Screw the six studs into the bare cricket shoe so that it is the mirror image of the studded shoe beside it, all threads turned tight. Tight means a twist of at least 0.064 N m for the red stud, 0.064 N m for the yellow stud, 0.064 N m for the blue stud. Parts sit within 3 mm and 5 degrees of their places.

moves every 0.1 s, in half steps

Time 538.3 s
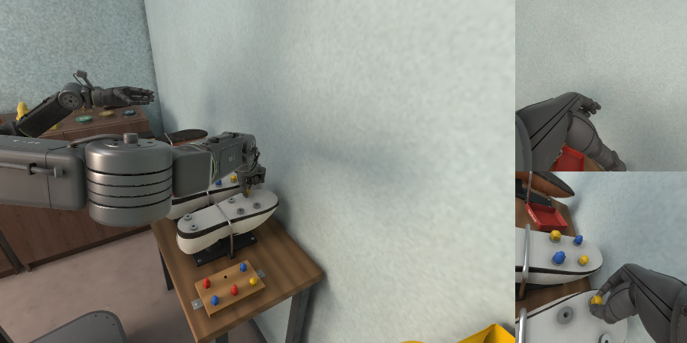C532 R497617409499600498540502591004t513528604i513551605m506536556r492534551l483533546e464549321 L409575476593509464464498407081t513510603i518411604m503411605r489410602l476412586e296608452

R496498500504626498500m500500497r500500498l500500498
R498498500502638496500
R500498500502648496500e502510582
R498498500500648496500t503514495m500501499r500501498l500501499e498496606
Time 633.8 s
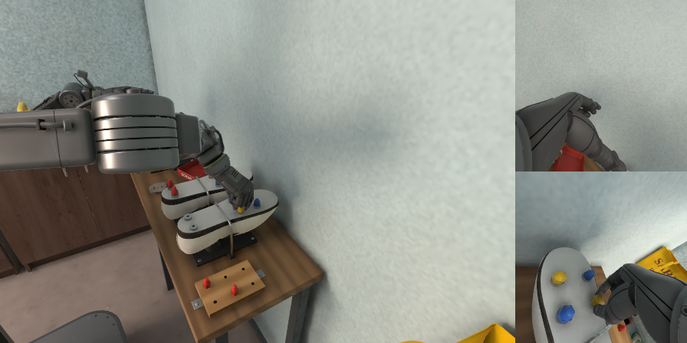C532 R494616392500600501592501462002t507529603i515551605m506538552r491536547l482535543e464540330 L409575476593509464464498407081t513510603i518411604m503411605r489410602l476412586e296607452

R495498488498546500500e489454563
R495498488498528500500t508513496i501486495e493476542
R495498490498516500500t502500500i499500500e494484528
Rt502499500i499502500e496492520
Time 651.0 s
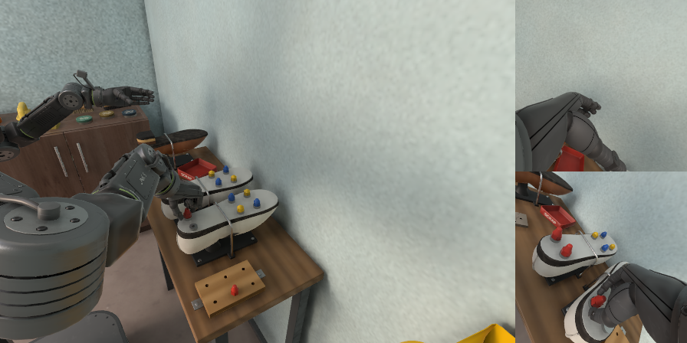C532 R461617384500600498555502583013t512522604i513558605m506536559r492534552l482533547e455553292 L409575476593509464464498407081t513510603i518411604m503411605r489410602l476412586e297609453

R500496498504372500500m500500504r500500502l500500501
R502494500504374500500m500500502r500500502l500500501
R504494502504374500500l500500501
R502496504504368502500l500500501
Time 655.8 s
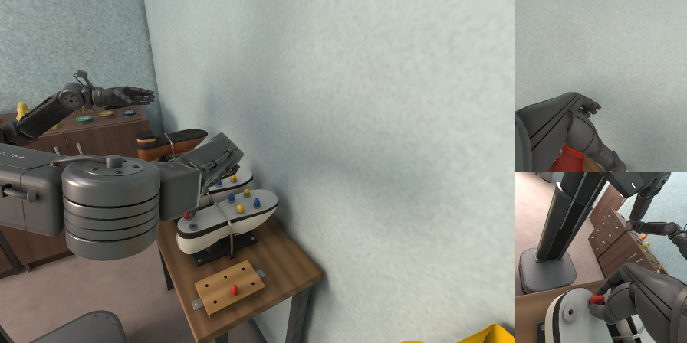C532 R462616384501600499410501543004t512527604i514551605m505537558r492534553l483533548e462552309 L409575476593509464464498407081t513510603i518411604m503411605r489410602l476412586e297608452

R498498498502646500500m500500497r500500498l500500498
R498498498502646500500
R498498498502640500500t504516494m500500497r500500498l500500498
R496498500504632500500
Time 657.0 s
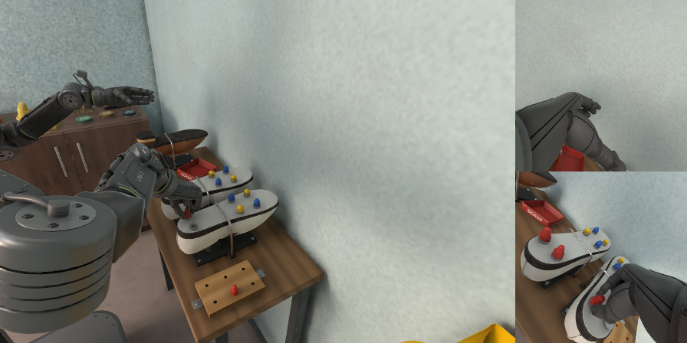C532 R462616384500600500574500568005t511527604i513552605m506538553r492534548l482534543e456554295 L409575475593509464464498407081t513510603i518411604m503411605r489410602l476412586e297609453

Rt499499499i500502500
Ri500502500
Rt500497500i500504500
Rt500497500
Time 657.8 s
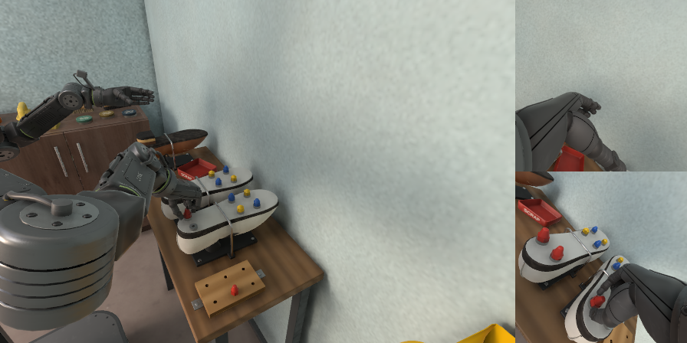C532 R461616384500600500571500570013t511522604i513558605m506537557r492534550l482533546e456554294 L409575476593509464464498407081t513510603i518411604m503411605r489410602l476412586e297609453

R498500496500382500500t501499500m500500505l500500501e481476462
R500498496502372500500t501499500m500500503l500500501
R502494500504372500500r499500502l500500501
R504494502504372500500m500500501l500500501
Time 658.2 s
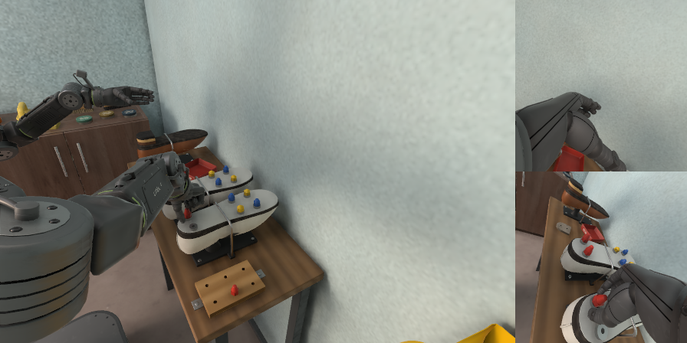C532 R461617383500600497513503599014t512521604i513558606m506536561r492534554l482533547e454551290 L409575475593509464464498407081t513510603i518411604m503411605r489410602l476412586e297608452

R502494504504370500500l500500501
R500494504504366502500r500500501l500500501
R498496504504360502500l501500501
R496494502504358504500l501500501e537514597
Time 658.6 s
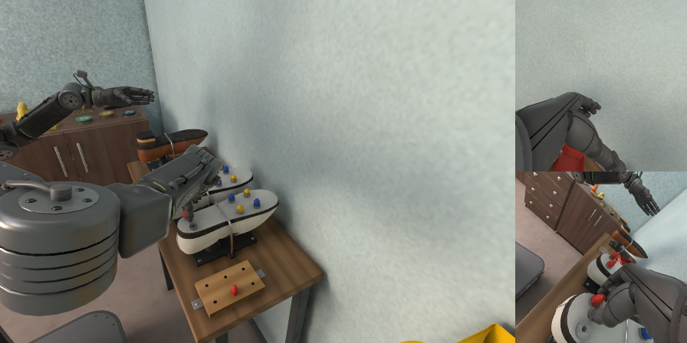C532 R462617384501600498444502583014t513521604i513558606m506536562r491534555l482533548e458552298 L409575475593509464464498407081t513510603i518411604m503411605r489410602l476412586e297608452

R496496502502358502500l500500501e536500609
R494496502502360502500l500500501e533482621
R496496500500392502500l500500501e524472600
R498496500
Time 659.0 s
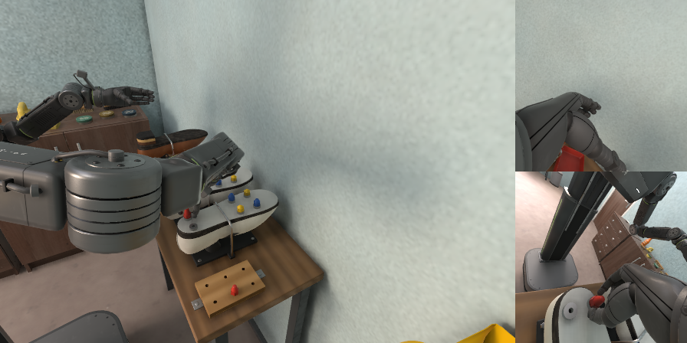C532 R461616384500600501403500522014t513521604i513558606m506536562r492534556l482533549e463550315 L409575476593509464464498407081t513510603i518411604m503411605r489410602l476412586e297608452

R498498498498472500500
Rt500502500i500498500
Rt500505500i500494500
Rt500505500
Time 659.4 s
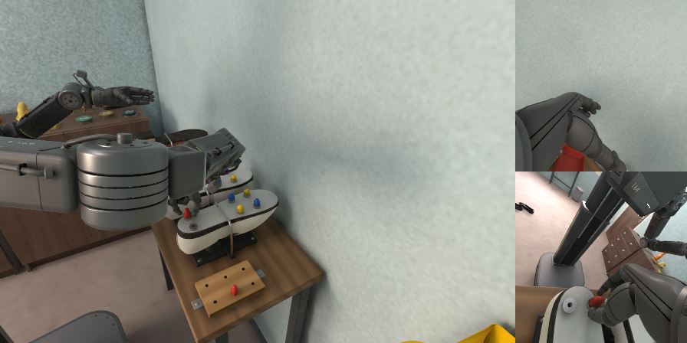C532 R461616384500600500401500510011t513522605i513556606m506536562r492534556l482533550e464549318 L409575475593509464464498407081t513510603i518411604m503411605r489410602l476412586e297609452

Rt500505500i501494500
Rt499500500i501494500
Rt500499500i501494500
Rt501509497i501491497
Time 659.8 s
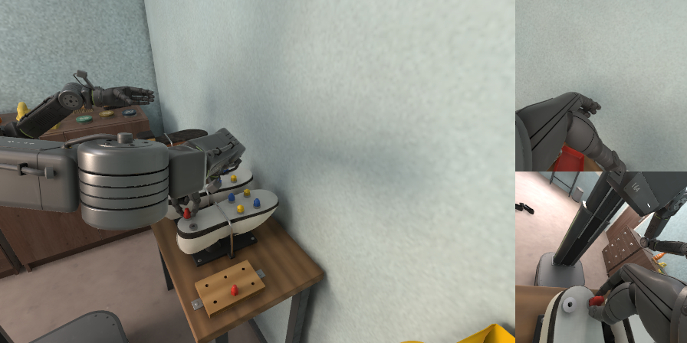C532 R461616384500600500401500510007t513524605i513551606m506536562r492534556l482533550e464549318 L409575476593509464464498407081t513510603i518411604m503411605r489410602l476412586e297609452

Rt502521493i503482492m500500498r500500498l500500498
R500500498500504500500t503530487i505474486m500500497
R500500498500536500500t503530487i505473486r500500497l501500498e498494476
R498500498500578498500i505473485m500500497l501501498
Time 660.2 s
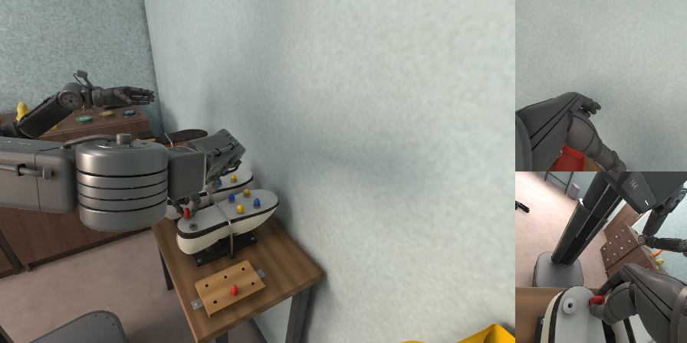C532 R461616384500600499402500519004t512527604i514549605m506536559r492534553l482533547e464549318 L409575476593509464464498407081t513510603i518411604m503411605r489410602l476412586e297608452

R498498498500614498500m500500497r500500498e481486410 Le500496500
R498500498502634498500t505529487r500500498l500500498
R500500498502640500500m500500497r500500498l500500498
R500500498502642500500e467482411 Le502500502
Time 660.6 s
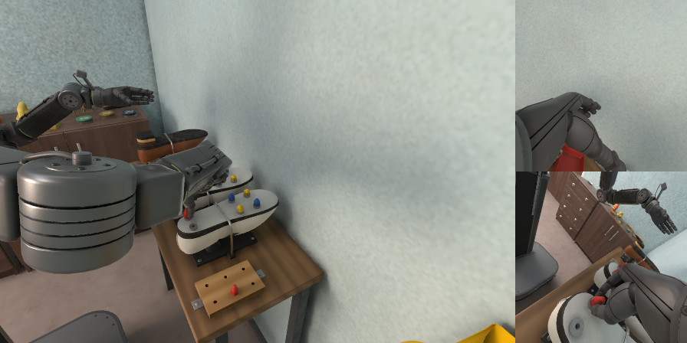C532 R461616384501600498438502579003t510527604i514550605m506536556r492534551l482534545e460547303 L409575475593509464464498407081t513510603i518411604m503411605r489410602l476412586e296608452

R500500498502638500500t508528487m500500497r500500498l500500498
R498500498504630500500e473494440
R496500498504624500500e478522452 Le502502500
R496500498504622500500m500501499r500501498l500501499
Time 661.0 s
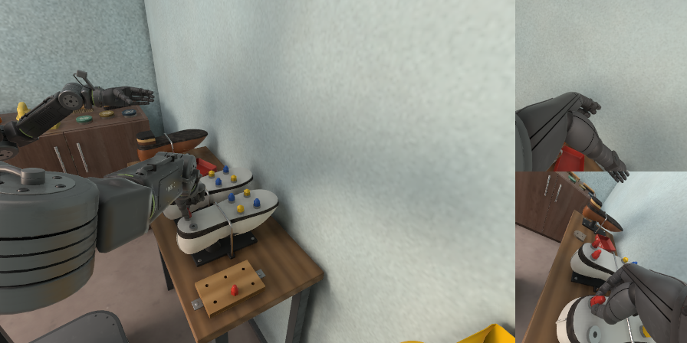C532 R461616384500600498505502600003t510528604i514551605m506536553r492534549l482534544e456545293 L409575476593509464464498407081t513510603i518411604m503411605r489410602l476412586e297608452

R498500498504622498500
R500498498504610498500
R500498498504596496500
R500498498504586496500t509526488i505471485r500501499
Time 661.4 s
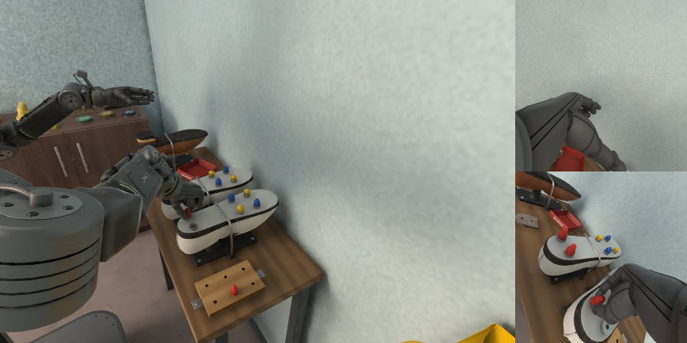C532 R461616384499600499555501584003t510529604i514551606m506537553r492534548l482535543e455550292 L409575476593509464464498407081t513510603i518411604m503411605r489410602l476412586e297608452

R500498496502580498500
R500498496500578498500
R498498496500578500500
R496500496498576500500e530480579 Le500500500
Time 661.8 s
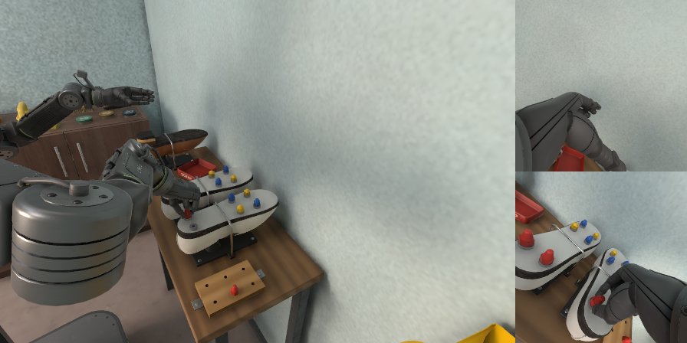C532 R461616384499600501588500548003t509529603i514551606m506537553r492535547l482535543e459552299 L409575476593509464464498407081t513510603i518411604m503411605r489410602l476412586e297608452

R496500494498570500500e531436595 Le500500500
R499498492498552498500t513526488r500501500e524424582
R501498492498532498500t511517494i502480492e514438555
R501498492498518498500t504504500i500495499r499500500e505468535
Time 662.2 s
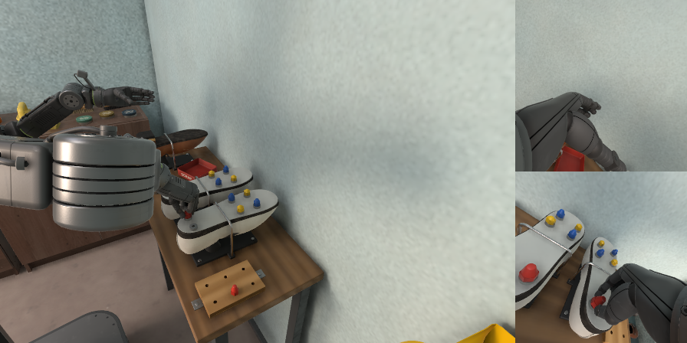C532 R461616384500600501597500524002t505529603i515550606m506537553r492536547l482535543e462544311 L409575476593509464464497407081t513510603i518411604m503411605r489410602l476412586e297608452

R499498492498510500500t502499500i499501500r500499500e502484520
Rt502499500i499502500
Rt502498500i499502500
Rt502497500i499502499
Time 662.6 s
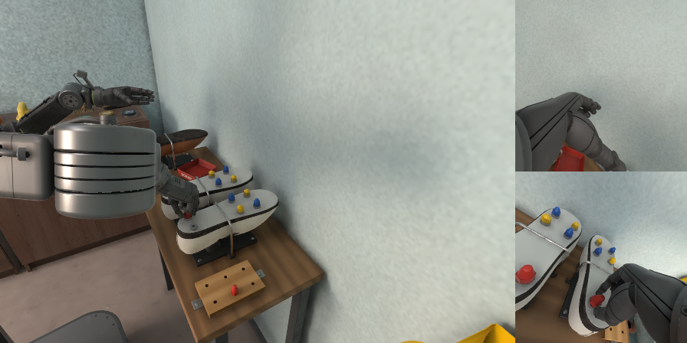C532 R461616384500600500598500520007t506527603i514555606m506537553r492535547l482535543e463542313 L409575476593509464464498407081t513510603i518411604m503411605r489410602l476412586e297608452

Rt502493500i499505499m500499502r500500501l500500501
Rt504492501i499506499m500500505r500498503l501498502
Rt504494501m500499507r500499505l500498504
Rt504497501i499502500l500499503
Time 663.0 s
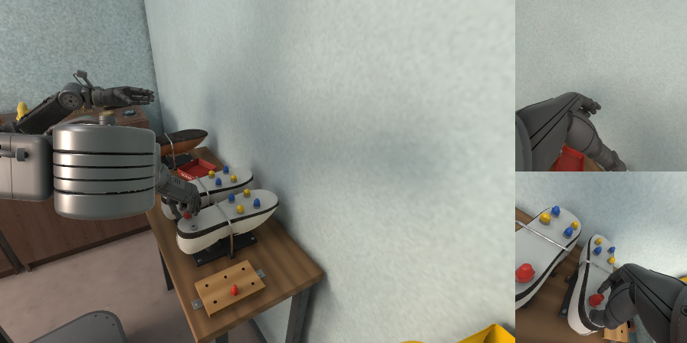C532 R461616383500600500598500520016t510520604i513561605m506536558r492534551l482533546e463542313 L409575476593509464464498407081t513510603i518411604m503411605r489410602l476412586e297608452

R500500500i499500500m499500505r500500502l500500502
Ri499499500r500500502l500500501
Rl500500501
Rm500500501r500500502l500500501
R498498500r500500502l500500501
Rr500500502l501500503
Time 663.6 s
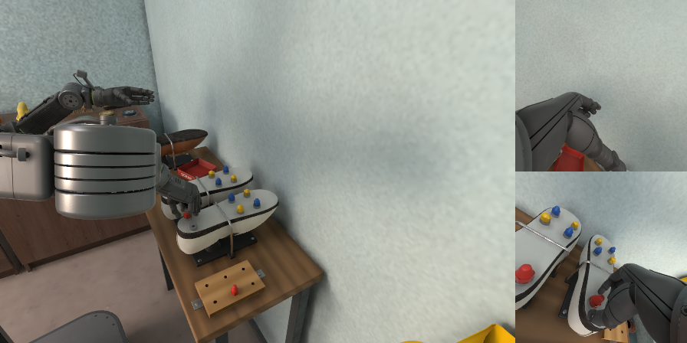C532 R462616384500600500598500520017t512519604i513560605m505536562r492534554l482533548e463542313 L409575476593509464464498407081t513510603i518411604m503411605r489410602l476412586e297608452

hold
Rl500500501
R498482498
R500458498500496500500e495472488
R515440481500476500500
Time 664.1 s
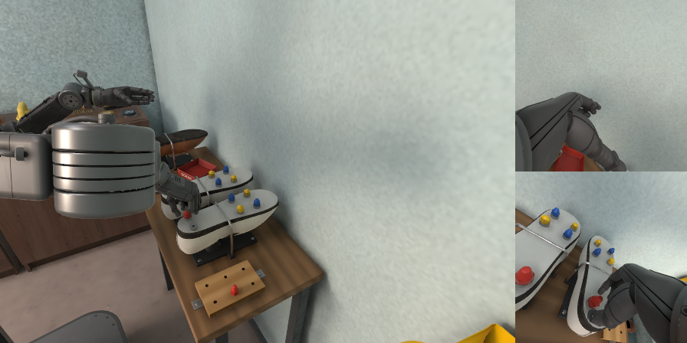C532 R462615384500600500598500520017t512519604i513560605m505536562r492534555l482533550e463541313 L409575476593509464464498407081t513510603i518411604m503411605r489410602l476412586e297608452

R535434459500446500500l501500500
R559448432500416500500e426528316
R575468413500394500500e402558306
R584488404500386500500
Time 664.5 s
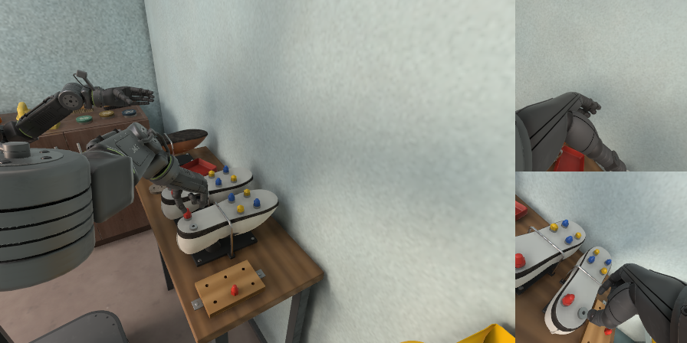C532 R469606376498600499584502555017t512519604i513560605m505536562r492534555l482533550e453542289 L409575476593509464464498407081t513510603i518411604m503411605r489410602l476412586e297608452

R585498406502386498500
R583508412504390496500
R578520420504392496500
R574538423504392496500
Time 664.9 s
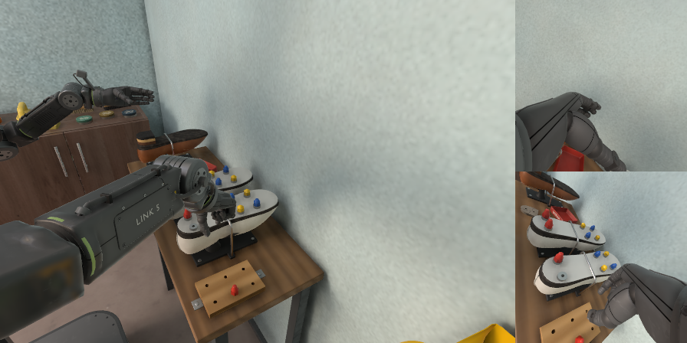C532 R481606362498600498543502590017t512519604i513560605m505536562r492534555l483533550e442548275 L409575475593509464464498407081t513510603i518411604m503411605r489410602l476412586e297608452

R563564435504386498500
R550586448504384498500
R532604468504388498500
R519608483504402498500
